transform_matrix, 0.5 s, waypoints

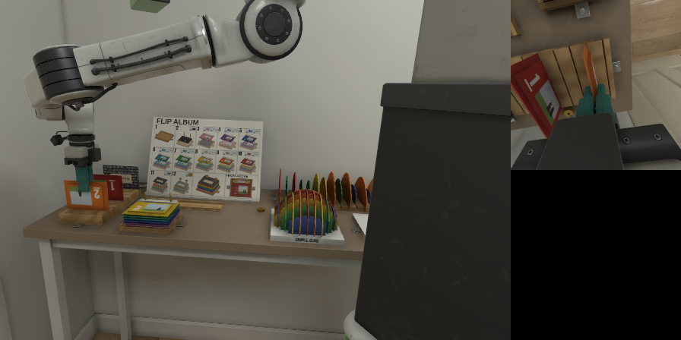R 787 322 75, -3 2 -100, -83 55 3, 7. Base. Camera -217 330 372, 84 -49 -25, -49 -87 4
matrix: -0.553 -0.833 -0.026 0.787 -0.833 0.552 0.017 0.322 0.000 0.031 -1.000 0.075; gripper: 0.007
base: 0.000 0.000 0.000

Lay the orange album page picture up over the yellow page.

matrix: -0.403 -0.913 0.061 0.785 -0.915 0.401 -0.045 0.319 0.017 -0.074 -0.997 0.130; gripper: 0.000
